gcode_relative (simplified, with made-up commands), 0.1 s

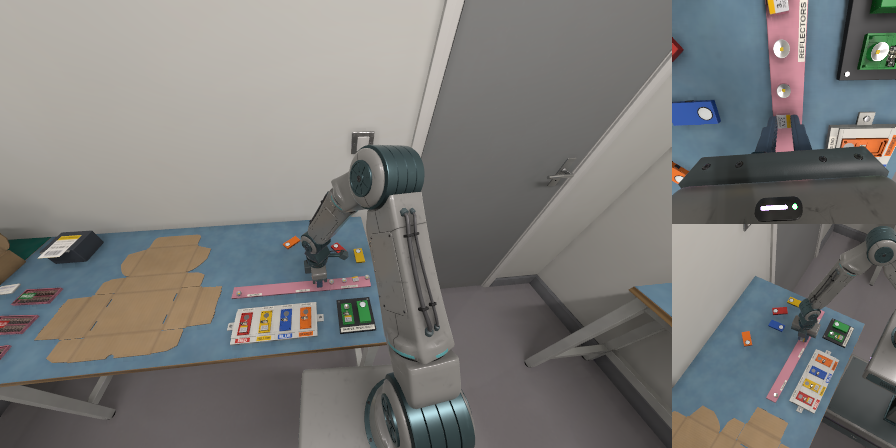R 466 183 25, 1 1 -100, -99 -11 -1, 19. Base. Camera 6 146 734, 73 -4 -68, -5 -100 0

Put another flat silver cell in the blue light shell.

G91 G1 X0.1 Y0.2 Z6.0 A0.0 B0.0 C0.0 S17.5
